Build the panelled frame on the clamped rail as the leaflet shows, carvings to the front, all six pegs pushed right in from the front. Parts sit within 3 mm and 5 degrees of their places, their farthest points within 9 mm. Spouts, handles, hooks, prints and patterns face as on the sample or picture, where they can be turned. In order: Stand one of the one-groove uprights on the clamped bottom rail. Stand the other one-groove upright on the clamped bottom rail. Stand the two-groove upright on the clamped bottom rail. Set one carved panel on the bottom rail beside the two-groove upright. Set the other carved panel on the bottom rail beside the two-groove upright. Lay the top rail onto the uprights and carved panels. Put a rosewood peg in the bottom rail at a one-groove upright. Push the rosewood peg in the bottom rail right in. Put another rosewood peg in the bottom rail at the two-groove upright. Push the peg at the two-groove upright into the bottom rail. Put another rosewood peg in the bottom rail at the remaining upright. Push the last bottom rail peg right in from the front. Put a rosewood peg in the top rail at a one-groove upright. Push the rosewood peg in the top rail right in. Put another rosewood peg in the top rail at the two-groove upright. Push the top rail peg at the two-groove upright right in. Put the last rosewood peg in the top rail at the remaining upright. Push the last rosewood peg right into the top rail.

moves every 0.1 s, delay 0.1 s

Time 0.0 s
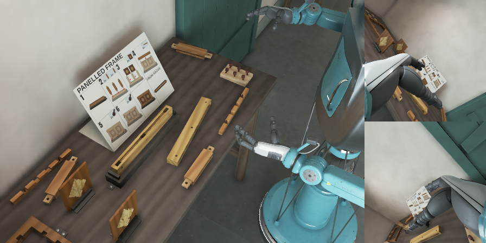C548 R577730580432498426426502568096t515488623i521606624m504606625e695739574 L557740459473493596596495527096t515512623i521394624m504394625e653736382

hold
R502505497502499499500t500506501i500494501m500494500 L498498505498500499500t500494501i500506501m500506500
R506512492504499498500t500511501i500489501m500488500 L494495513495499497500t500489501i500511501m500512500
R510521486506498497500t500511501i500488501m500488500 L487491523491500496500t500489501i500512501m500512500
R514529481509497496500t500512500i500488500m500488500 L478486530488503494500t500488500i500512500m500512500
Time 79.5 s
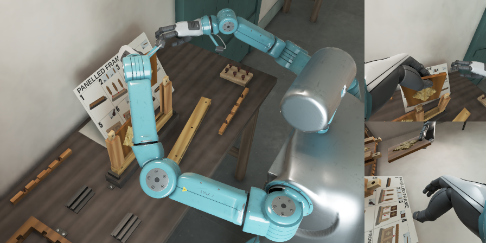C548 R487725544430568522430440462060t515509624i521584625m504585625e600740540 L470704494538573557580506440002t516463625i523447626m505445625e485716396

hold
R500499499 Lt504479492i496515493
hold
hold
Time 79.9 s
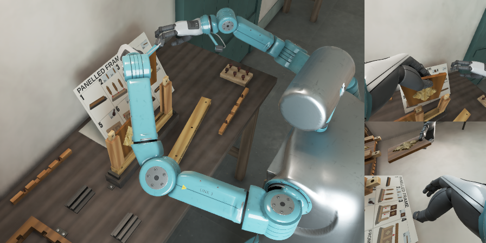C548 R487725545430568522430440462060t515509624i521584625m504585625e600740541 L470704495538573557580505440003t516463625i522447626m505445625e485715396

hold
L505500508m500503498
L510501517
L515501525
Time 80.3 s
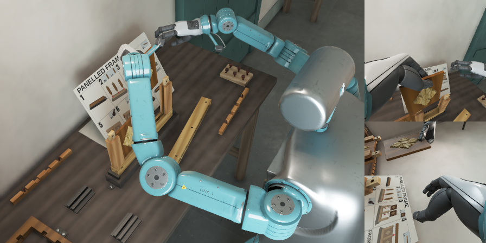C548 R487725545430568522430440462060t515509624i521584625m504585625e600740541 L470704496538573557580505440002t516463625i517446625m505447624e486715397

L516501527
L512507519
L505512508500500500500
L501510501
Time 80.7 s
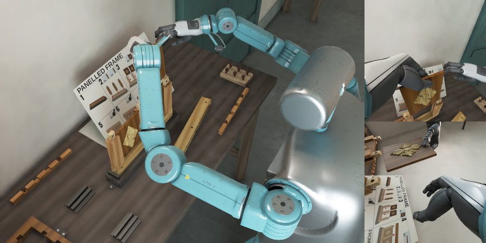C548 R487725545430568522430440462060t515509624i521584625m504585625e600740541 L476706506538573557580505440002t516463625i517446625m505447624e489714404

L499504500t503479492i503517493m500503499
hold
hold
Lt501479492i494511495m500506497
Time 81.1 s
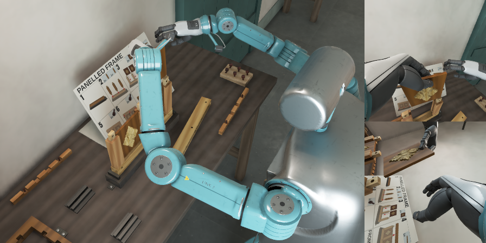C548 R487725545430568522430440462060t515509624i521584625m504585625e600740541 L476708506538573557580505440003t517464625i526448625m505444626e489716404

hold
L501499500498499500500t504479492m500507497
L500499500497497499500t506479492i497513494
L500500500495495499500
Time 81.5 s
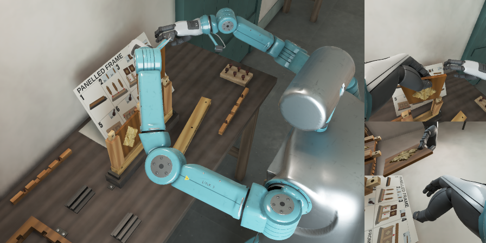C548 R487725545430568522430440462060t515509624i521584625m504585625e600740541 L476708506538574556580504440003t514463625i521447625m504444625e489716405

L499501500494494499500i499515493
L500500500493493499500
L500500500493493499500
L500500500493493499500
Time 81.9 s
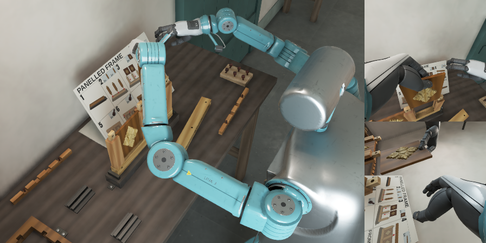C548 R487725545430568522430440462060t515509624i521584625m504585625e600740541 L476709506535577553585498447002t514463625i519447625m504446625e490712407

L500500500493493499500
L500500500494493499500m500504498
L500500500495494499500
L500500500496496499500
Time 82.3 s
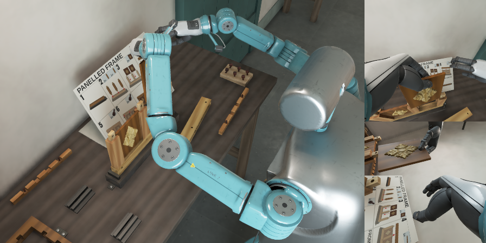C548 R487725545430568522430440462060t515509624i521584625m504585625e600740541 L476709506531582548590492456002t514463625i519447625m504446625e493708410

hold
hold
L500499500
hold
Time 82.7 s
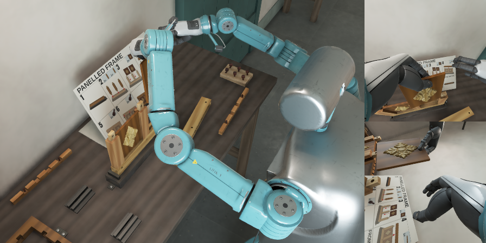C548 R487725545430568522430440462060t515509624i521584625m504585625e600740541 L476710506530583547591490460002t514463625i519447625m504445625e494706412

L501499500501501501500t505482494i501515494m500503499
L501500500502503502500t505483494i501514494
L500500500504505502500t505484495i500512495m500502499
L500500500505506502500t504485495i498510496m500503498
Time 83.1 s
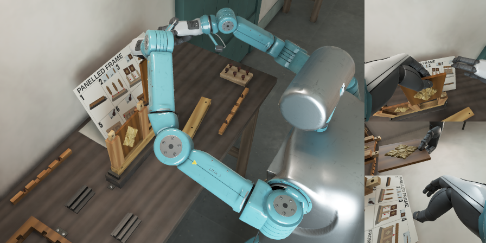C548 R487725545430568522430440462060t515509624i521584625m504585625e600740541 L476709506529583547590492458003t515464625i523447625m504444626e494707411

L501500499505507503500
L502499499505507504500t504486495i498509496
L501500499505506503500
L500500500504505502500
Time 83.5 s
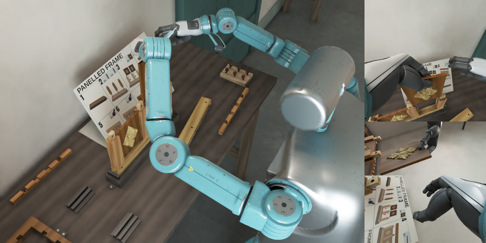C548 R487725545430568522430440462060t515509624i521584625m504585625e600740541 L477709506530581550586499449003t515464625i522447626m503444625e491711408

L500500500503503502500t504487496
hold
hold
hold
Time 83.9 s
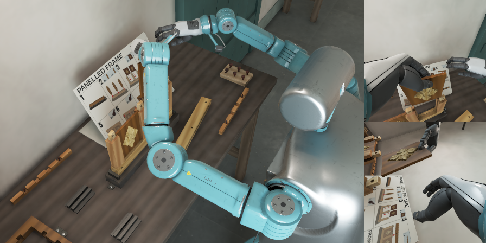C548 R487725545430568522430440462060t515509624i521584625m504585625e600740541 L477709506531579553584504445003t515464625i522447625m503444625e490713406

hold
hold
L501500501
hold
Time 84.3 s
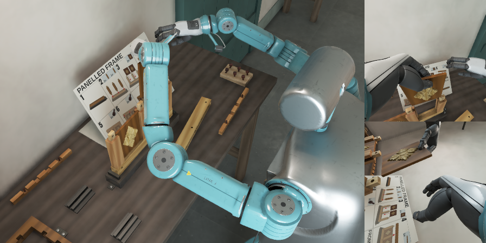C548 R487725545430568522430440462060t515509624i521584625m504585625e600740541 L477709506531579553584504445003t515464625i522447625m503444625e490713406

hold
hold
L500500499499499500500
L500500499499498499500
